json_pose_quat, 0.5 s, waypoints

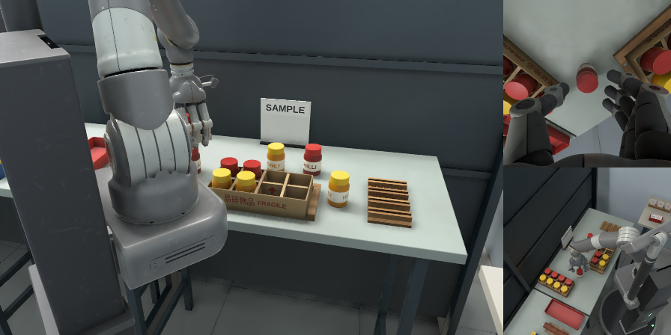R 302 384 117, -1 -4 -100, -6 -100 4, 65, tips 0 -45 176, 30 43 178, 0 43 178, -30 43 178. Camera -133 -603 591, 48 74 -48, 83 -55 -1
{"arm": {"position": [0.302, 0.384, 0.117], "rotation": [0.019, 0.999, -0.031, -0.003], "gripper": 0.065, "thumb": [0.000, -0.045, 0.176], "index": [0.030, 0.043, 0.178], "middle": [0.000, 0.043, 0.178], "ring": [-0.030, 0.043, 0.178]}}

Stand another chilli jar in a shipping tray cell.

{"arm": {"position": [0.302, 0.384, 0.100], "gripper": 0.039, "thumb": [0.000, -0.031, 0.176], "index": [0.030, 0.028, 0.178], "middle": [0.000, 0.029, 0.178], "ring": [-0.030, 0.029, 0.178]}}
